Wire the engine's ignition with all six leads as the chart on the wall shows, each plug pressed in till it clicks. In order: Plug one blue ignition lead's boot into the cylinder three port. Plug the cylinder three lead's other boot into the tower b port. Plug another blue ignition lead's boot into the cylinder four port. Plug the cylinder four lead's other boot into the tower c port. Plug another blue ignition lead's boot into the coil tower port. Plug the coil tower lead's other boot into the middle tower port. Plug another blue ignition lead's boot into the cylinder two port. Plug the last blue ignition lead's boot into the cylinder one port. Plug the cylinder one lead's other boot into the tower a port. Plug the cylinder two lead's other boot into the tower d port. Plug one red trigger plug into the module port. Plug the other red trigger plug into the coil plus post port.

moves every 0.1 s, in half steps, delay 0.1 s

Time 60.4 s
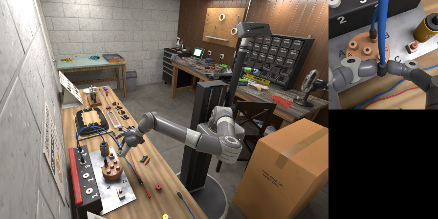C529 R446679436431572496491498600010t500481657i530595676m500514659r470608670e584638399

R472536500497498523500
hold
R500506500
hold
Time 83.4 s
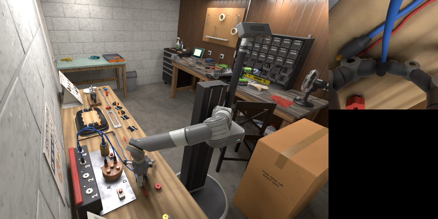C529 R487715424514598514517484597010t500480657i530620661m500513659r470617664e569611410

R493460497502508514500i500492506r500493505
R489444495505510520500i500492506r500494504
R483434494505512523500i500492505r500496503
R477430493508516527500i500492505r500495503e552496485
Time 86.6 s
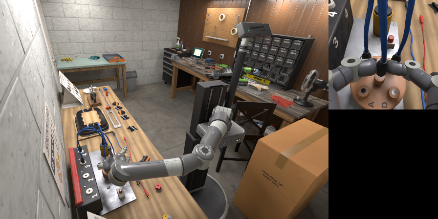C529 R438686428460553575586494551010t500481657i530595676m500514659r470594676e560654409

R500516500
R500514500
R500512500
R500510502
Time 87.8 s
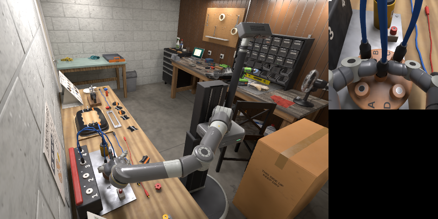C529 R438694429459554574586496551009t500481656i530595676m500514658r470594676e560657409

hold
R500526500
hold
R500524500t500513493m500478488
R500514500t500505498m500492497
R500504500t500499500m500499500
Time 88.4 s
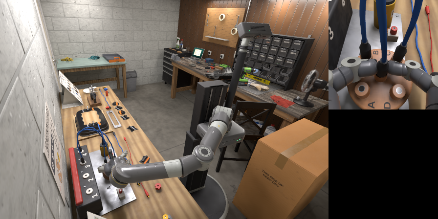C529 R438694429459554573586496551010t500481656i530595676m500514658r470594676e560656409

R500502500t500498500m500501500
Rt500497500m500502500
Rt500496500m500503499
hold
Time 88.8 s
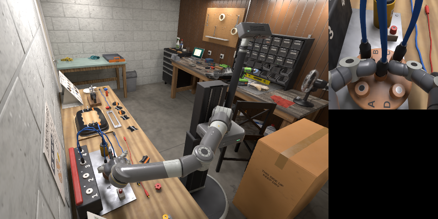C529 R438694429460555573586495551015t500478657i530595676m500517659r470594676e560656409

R498500500500500500500
R502498498t500501500i500511494m500503501r500511494
R510492484t500500501i500517491r500517491
R520484469498500498500i500520488m500503502r500517491e507496495
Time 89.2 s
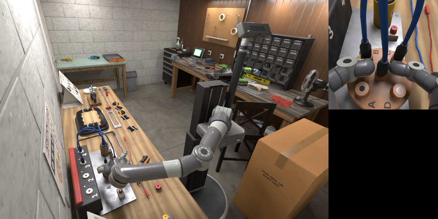C529 R438694429460555573586495551020t500476657i530597676m500519658r470596675e560656409

R531474461487502492500i500516489m500502501r500516490e509470491
R537470460476504485500i500513490r500514489
R541466464469504482500i500509492r500511491
R544470470467504480500i500506495
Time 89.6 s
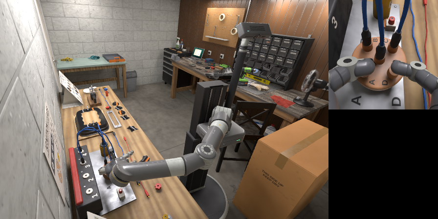C529 R444689421464563568586495550022t500476658i530619662m500521660r470618663e562650407

R545476475467504478500
R548482483467504478500
R549488491467506480500
R550496495467506480500
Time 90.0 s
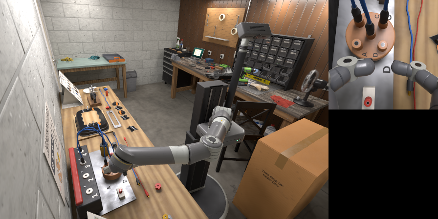C529 R454684415476583551587495549023t500476658i530625657m500522660r470624657e566635406

R548504499467504480500
R547510505467504480500
R546518508467506480500
R542524508467506480500e499462510
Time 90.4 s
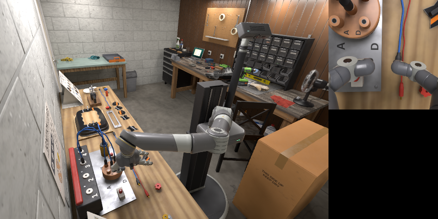C529 R466685414490595528588495548023t500476658i530625657m500522660r470624657e571623405

R536532511467504480500e490470512
R530540512467504480500
R525548509465504481500
R521554505465504481500
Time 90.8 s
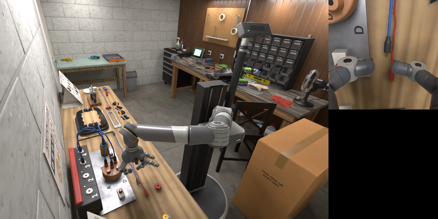C529 R475694415506600500589495546023t500476658i530625657m500522660r470624657e568615409

R515558506469504482500
R509556505474504486500
R505534503485502492500
hold
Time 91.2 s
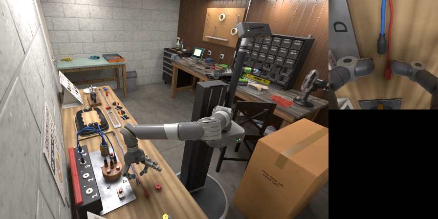C529 R478706416517596478589494544023t500476658i530625657m500522660r470624657e560614413

R502498500498500500500
hold
R500504500t500498500m500503500
R502518498
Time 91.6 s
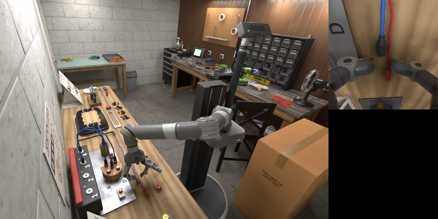C529 R478706416517596477589495545023t500476658i530625657m500522660r470624657e560614413

R504532497500502498500
R502536498
R500532500t500499500
R504524501
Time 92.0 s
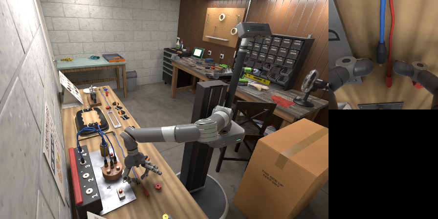C529 R479713415518595476590494544027t500474658i530625657m500525660r470624657e559618413

R507516505
R515508508
R522506511
R513508504
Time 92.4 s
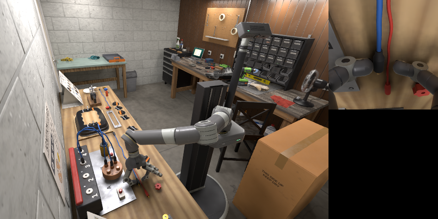C529 R480715416518595476590494544028t500473658i530625657m500525660r470624657e560619412

R500506498e498510498
R496506499e496512499
hold
Rt500498502
